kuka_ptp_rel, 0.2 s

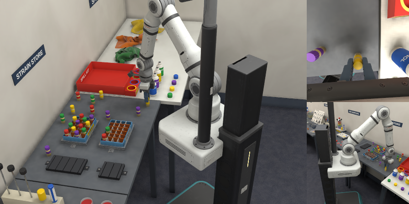R joints -1 37 127 -1 16 -35, 469 3 50, 0 0 -100, 58 -81 0, 21. Torso joints 532. Base. Camera -846 1051 1190, 63 -52 -57, -66 -75 -4

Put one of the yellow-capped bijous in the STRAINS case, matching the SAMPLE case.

PTP_REL {A1 0.00, A2 -0.59, A3 0.10, A4 0.02, A5 0.49, A6 -0.01}
GRIP(12.8)
